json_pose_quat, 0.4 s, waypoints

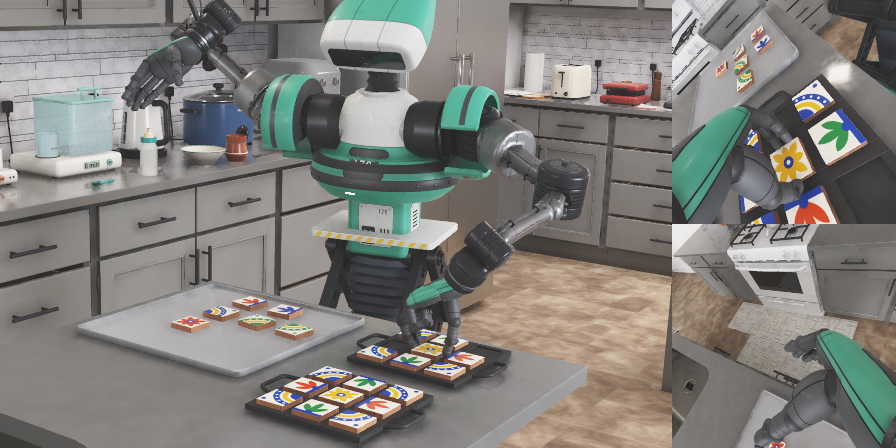R 415 -318 420, 77 23 -59, 4 -95 -31, 96, tips 15 -12 123, 21 106 124, 4 106 125, -13 107 122, -28 104 102. L 503 289 29, -1 -1 -100, 21 98 -1, 45, tips 15 -16 124, 24 -76 126, 7 -76 125, -10 -43 56, -22 -42 51. Base. Camera 2230 836 632, -90 -38 -21, -39 92 3
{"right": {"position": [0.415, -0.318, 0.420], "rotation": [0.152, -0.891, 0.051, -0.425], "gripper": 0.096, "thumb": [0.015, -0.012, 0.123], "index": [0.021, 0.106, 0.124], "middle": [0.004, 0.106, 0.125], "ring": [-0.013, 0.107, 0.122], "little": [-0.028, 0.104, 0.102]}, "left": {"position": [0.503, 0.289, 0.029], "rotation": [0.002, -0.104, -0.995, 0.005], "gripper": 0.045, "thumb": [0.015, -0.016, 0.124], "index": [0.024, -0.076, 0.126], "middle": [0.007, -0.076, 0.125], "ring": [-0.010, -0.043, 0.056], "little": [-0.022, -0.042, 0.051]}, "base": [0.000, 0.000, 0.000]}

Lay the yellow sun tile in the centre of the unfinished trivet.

{"left": {"position": [0.503, 0.288, 0.028], "gripper": 0.046, "thumb": [0.015, -0.015, 0.124], "index": [0.024, -0.077, 0.125], "middle": [0.007, -0.077, 0.125], "little": [-0.021, -0.041, 0.051]}}
